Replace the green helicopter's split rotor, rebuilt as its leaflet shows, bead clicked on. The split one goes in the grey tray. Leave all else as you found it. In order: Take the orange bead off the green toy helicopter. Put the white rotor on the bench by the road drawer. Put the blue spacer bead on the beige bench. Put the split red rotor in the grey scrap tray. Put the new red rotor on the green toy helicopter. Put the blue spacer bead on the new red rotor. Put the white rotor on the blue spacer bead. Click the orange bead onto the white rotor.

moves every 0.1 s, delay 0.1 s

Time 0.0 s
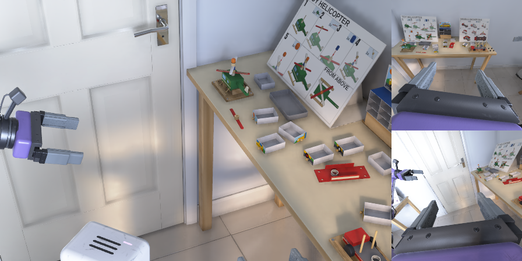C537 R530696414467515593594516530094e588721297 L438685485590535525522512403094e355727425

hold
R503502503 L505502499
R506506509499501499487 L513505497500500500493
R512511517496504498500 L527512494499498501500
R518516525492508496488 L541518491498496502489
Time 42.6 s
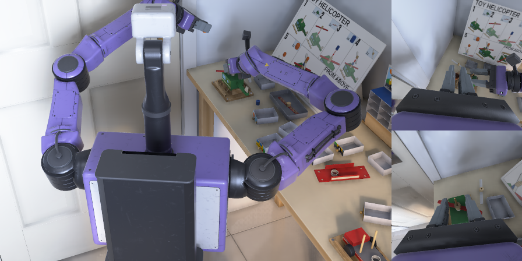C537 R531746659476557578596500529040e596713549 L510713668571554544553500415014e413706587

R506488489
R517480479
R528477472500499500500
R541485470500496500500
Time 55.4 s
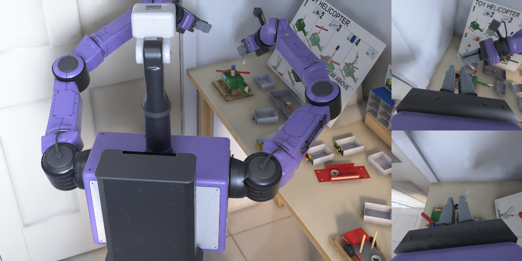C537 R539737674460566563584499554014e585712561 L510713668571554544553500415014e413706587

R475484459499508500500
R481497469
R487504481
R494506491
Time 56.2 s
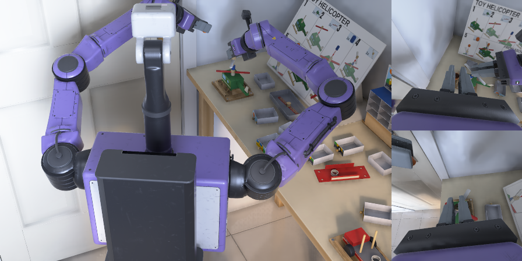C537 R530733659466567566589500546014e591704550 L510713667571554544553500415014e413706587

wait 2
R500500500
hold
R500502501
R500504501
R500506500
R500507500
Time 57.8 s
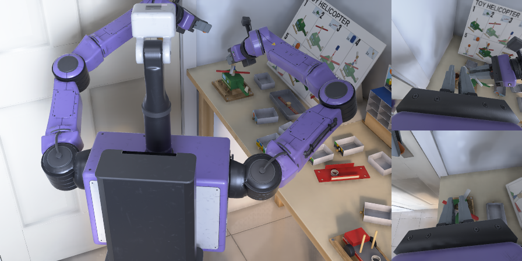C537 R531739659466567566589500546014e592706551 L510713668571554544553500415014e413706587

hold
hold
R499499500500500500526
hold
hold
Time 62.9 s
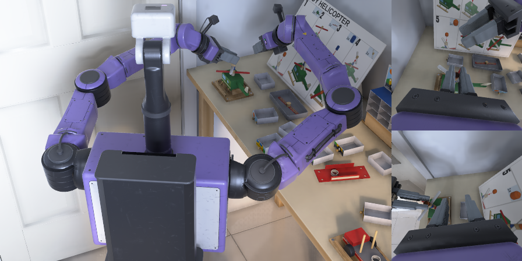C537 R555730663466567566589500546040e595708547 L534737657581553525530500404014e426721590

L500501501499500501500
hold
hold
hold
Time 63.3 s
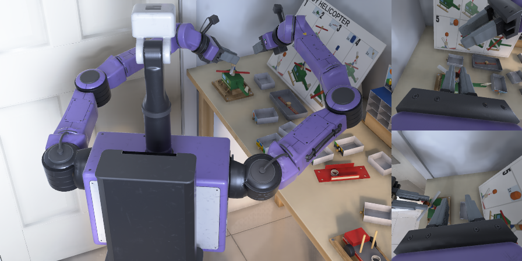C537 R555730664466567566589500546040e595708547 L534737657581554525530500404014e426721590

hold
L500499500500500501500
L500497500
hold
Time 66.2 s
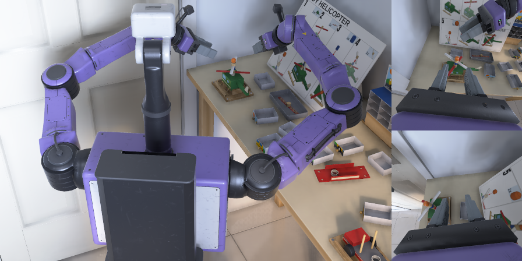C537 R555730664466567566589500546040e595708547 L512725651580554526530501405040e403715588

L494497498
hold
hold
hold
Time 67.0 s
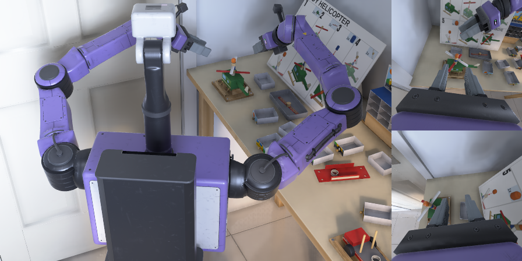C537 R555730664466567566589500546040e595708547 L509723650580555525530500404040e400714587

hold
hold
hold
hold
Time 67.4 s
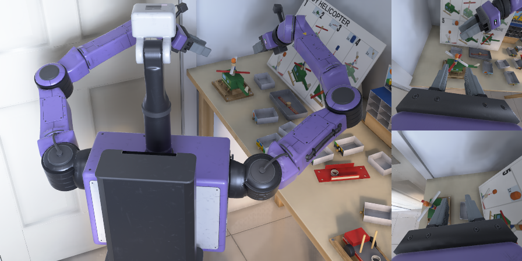C537 R555730664466567566589500546040e595708547 L509723650580555525530500404040e400714587

done
